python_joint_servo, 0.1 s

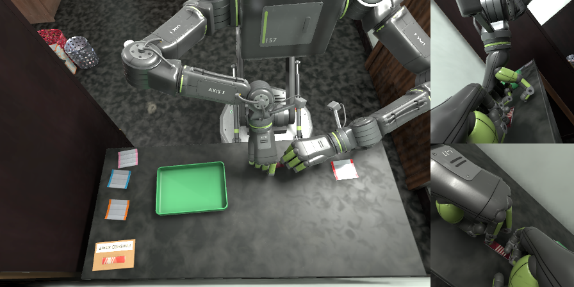R joints 104 35 -108 120 62 -71 87, 449 -82 779, -9 1 -100, 99 9 -9, 22, tips 17 21 107, 17 72 107, 6 44 74, -10 40 66, -21 39 60. L joints 63 41 -74 105 105 -24 -37, 464 -33 796, 15 -57 -81, -20 78 -59, 0, tips 21 -44 80, 17 -47 124, 6 -43 74, -10 -40 67, -22 -39 60. Torso joints 237. Base. Camera 754 -172 1512, -45 -8 -89, 0 100 -9
right.servo_j([1.807, 0.615, -1.880, 2.088, 1.080, -1.235, 1.517])
right.gripper.move(0.022)
right.move_thumb(0.017, 0.021, 0.107)
right.move_index(0.017, 0.072, 0.107)
right.move_middle(0.006, 0.044, 0.074)
right.move_ring(-0.010, 0.040, 0.066)
right.move_little(-0.021, 0.039, 0.060)
left.servo_j([1.104, 0.707, -1.298, 1.831, 1.833, -0.418, -0.644])
left.gripper.move(0.000)
left.move_thumb(0.021, -0.044, 0.080)
left.move_index(0.017, -0.047, 0.124)
left.move_middle(0.006, -0.043, 0.074)
left.move_ring(-0.010, -0.040, 0.067)
left.move_little(-0.022, -0.039, 0.060)
torso.move(0.237)
base.move(0.000, 0.000, 0.000)

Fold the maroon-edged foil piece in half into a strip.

right.servo_j([1.807, 0.614, -1.880, 2.085, 1.087, -1.235, 1.512])
right.gripper.move(0.023)
right.move_index(0.017, 0.073, 0.107)
right.move_ring(-0.010, 0.040, 0.065)
right.move_little(-0.021, 0.039, 0.059)
left.servo_j([1.075, 0.706, -1.294, 1.822, 1.844, -0.413, -0.681])
left.move_thumb(0.021, -0.045, 0.080)
left.move_ring(-0.010, -0.040, 0.066)
